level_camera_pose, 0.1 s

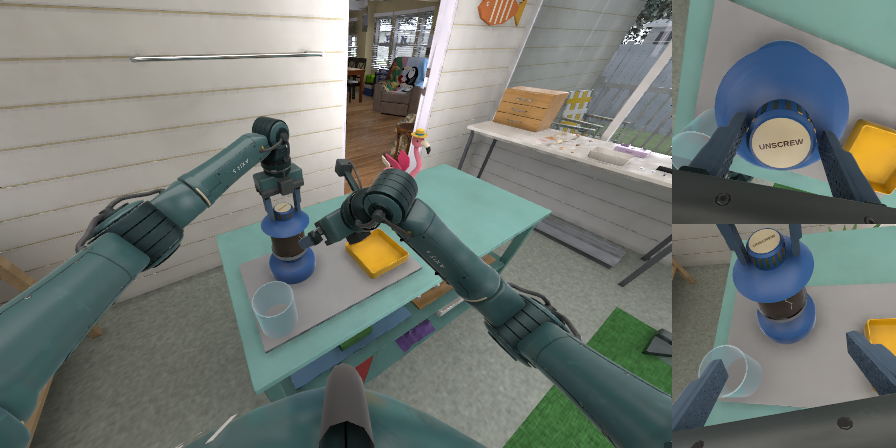R -21 320 370, -46 73 50, 73 0 68, 110. L -140 363 497, 0 100 1, 80 0 60, 67. Base. Camera 604, 0 63 77, 100 0 0
R495580342454573550573500568110 L465591374500600501580500560067 B500500500

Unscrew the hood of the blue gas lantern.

R495580343 L465591374499600500599501513067
